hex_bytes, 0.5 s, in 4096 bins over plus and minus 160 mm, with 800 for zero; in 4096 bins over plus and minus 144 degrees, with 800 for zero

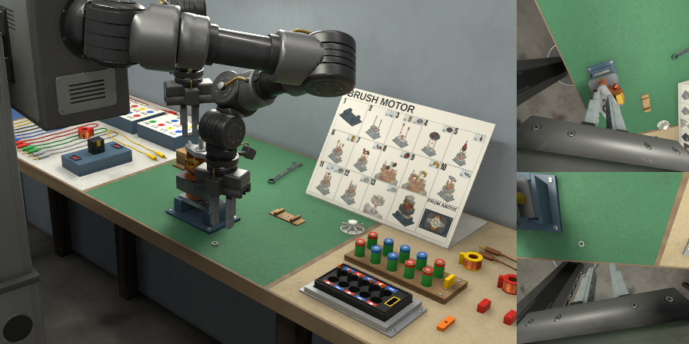R -68 705 1365, 0 100 0, 89 0 -45, 25. L -155 584 1592, 0 100 0, 96 0 26, 12. Base. Camera 1678, 0 40 92, 100 -1 0

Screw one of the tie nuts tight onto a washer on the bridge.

800800800800800800C5C7E57EE81A8017FD7F9EA6800800800
